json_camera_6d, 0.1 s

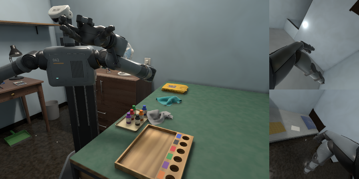R -795 2 648, 0 95 33, 12 32 -94, 96, tips 17 -13 122, 29 106 123, 6 107 125, -13 40 67. L -123 -167 415, 24 -3 -97, 97 1 24, 96, tips 17 13 122, 29 -106 123, 6 -107 125, -13 -40 67. Base. Camera 536, 0 -95 -33
{"right": {"position": [-0.795, 0.002, 0.648], "rotation": [0.993, -0.041, 0.109, 0.116, 0.324, -0.939], "gripper": 0.096, "thumb": [0.017, -0.013, 0.122], "index": [0.029, 0.106, 0.123], "middle": [0.006, 0.107, 0.125], "ring": [-0.013, 0.040, 0.067]}, "left": {"position": [-0.123, -0.167, 0.415], "rotation": [-0.006, 0.999, -0.031, 0.970, 0.014, 0.241], "gripper": 0.096, "thumb": [0.017, 0.013, 0.122], "index": [0.029, -0.106, 0.123], "middle": [0.006, -0.107, 0.125], "ring": [-0.013, -0.040, 0.067]}, "base": [0.000, 0.000, 0.000]}

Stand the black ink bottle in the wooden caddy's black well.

{"right": {"position": [-0.794, 0.002, 0.648], "rotation": [0.993, -0.040, 0.109, 0.116, 0.324, -0.939], "gripper": 0.096, "thumb": [0.017, -0.013, 0.122], "index": [0.029, 0.106, 0.124], "middle": [0.006, 0.107, 0.125], "ring": [-0.013, 0.040, 0.068]}, "left": {"position": [-0.123, -0.166, 0.415], "rotation": [-0.007, 1.000, -0.030, 0.970, 0.014, 0.241], "gripper": 0.096, "thumb": [0.017, 0.013, 0.122], "index": [0.029, -0.106, 0.123], "middle": [0.006, -0.107, 0.125], "ring": [-0.013, -0.040, 0.067]}, "base": [0.006, 0.000, 0.122]}
